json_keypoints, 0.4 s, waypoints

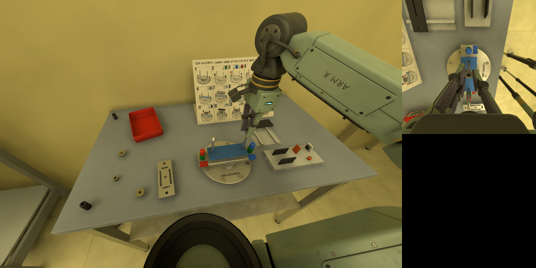R 565 -142 1025, 0 -1 -100, -98 -19 0, 15. Base. Head 2 45. Camera 237 3 1329, 70 2 -71, 3 -100 0
{"arm": {"points": [564.6, -140.9, 1145.5, 582.2, -138.4, 1025.5, 547.5, -145.2, 1025.5]}, "base": [0.0, 0.0, 0.000], "head": [0.031, 0.793]}

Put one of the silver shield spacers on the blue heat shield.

{"arm": {"points": [564.5, -141.0, 1127.6, 580.4, -138.7, 1007.6, 549.2, -144.9, 1007.6]}, "base": [-0.1, -0.1, 0.000]}
